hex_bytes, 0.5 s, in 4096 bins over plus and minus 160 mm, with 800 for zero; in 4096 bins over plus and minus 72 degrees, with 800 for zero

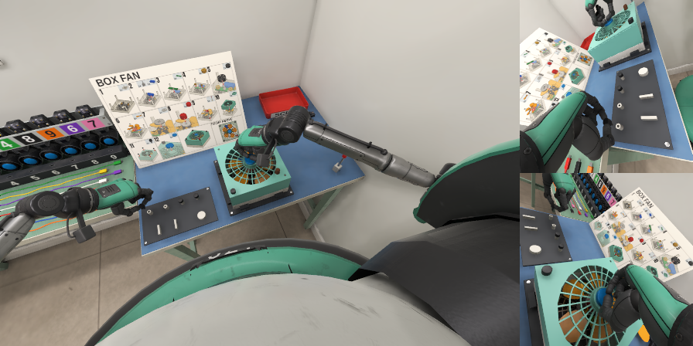R -27 511 349, -2 100 1, -87 -2 50, 0, tips 18 39 101, 19 56 102, 7 44 72, -9 41 64, -21 39 58. L -349 568 216, 2 100 1, -64 2 -77, 2, tips 17 -36 106, 18 -60 108, 7 -45 62, -10 -43 55, -22 -42 50. Base. Head -15 59. Camera 1423, 0 86 51, 100 0 0

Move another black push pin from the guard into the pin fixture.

800800800800800800F178008008008008008008008008008008008008008008007FB8078A4800800800FFF80281B80D7FC7E880D80080C8177FF7F4800800800800800800800800800
